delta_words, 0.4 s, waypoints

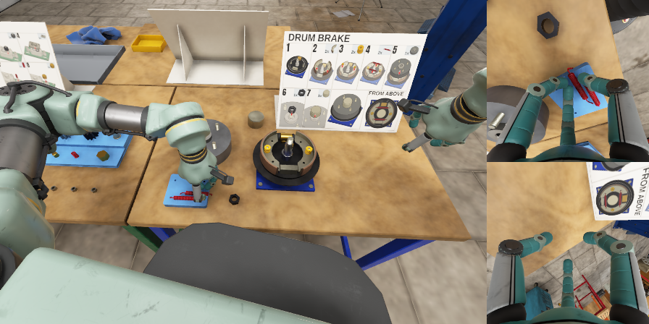R 434 403 367, 18 91 38, 79 -36 50, 56, tips 0 -36 146, 31 18 147, -31 18 147. L -109 529 299, 0 100 0, -5 0 -100, 13, tips 0 27 146, 8 -4 147, -8 -4 147. Base. Head 13 54. Camera 567, 0 81 59, 100 0 0

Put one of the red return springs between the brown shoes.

R right 0 close 1t500500500i500500500m500500500 L down 9 tipaway 0 close 1t500499501i500500500m501500500 B500500500
